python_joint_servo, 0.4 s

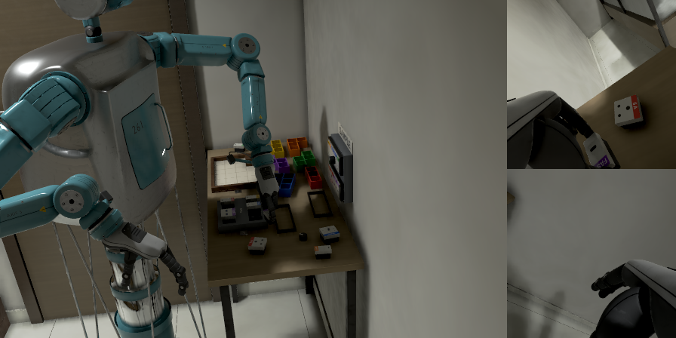R joints -47 46 40 144 47 -66 20, 276 -391 237, 0 0 -100, 100 0 0, 96, tips 15 -12 123, 21 106 124, 4 106 125. L joints 85 40 -136 104 10 -14 69, 386 147 79, 0 0 -100, -52 86 0, 24, tips 15 -20 124, 14 -74 125, 7 -44 64. Torso joints 417. Base. Camera 683 -1116 841, -23 87 -43, 97 21 -8
right.servo_j([-0.821, 0.796, 0.701, 2.507, 0.828, -1.147, 0.343])
right.gripper.move(0.096)
right.move_thumb(0.015, -0.012, 0.123)
right.move_index(0.021, 0.106, 0.124)
right.move_middle(0.004, 0.106, 0.125)
left.servo_j([1.483, 0.697, -2.365, 1.815, 0.182, -0.241, 1.200])
left.gripper.move(0.024)
left.move_thumb(0.015, -0.020, 0.124)
left.move_index(0.014, -0.074, 0.125)
left.move_middle(0.007, -0.044, 0.064)
torso.move(0.417)
base.move(0.000, 0.000, 0.000)

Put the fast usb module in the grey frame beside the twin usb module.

left.servo_j([1.607, 0.589, -2.564, 1.703, -0.158, 0.263, 1.136])
left.gripper.move(0.009)
left.move_thumb(0.016, -0.039, 0.120)
left.move_index(0.017, -0.054, 0.120)
left.move_middle(0.007, -0.044, 0.063)
